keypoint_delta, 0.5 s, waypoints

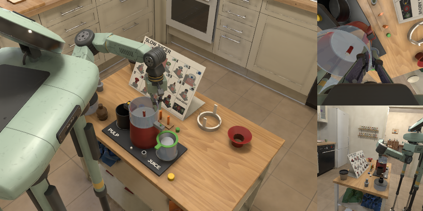R -11 894 919, 3 100 -9, 97 -1 26, 6. Base. Camera 1100, 0 70 72, 100 1 0

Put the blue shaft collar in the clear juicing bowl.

R500501500484500496516500504 B500500500
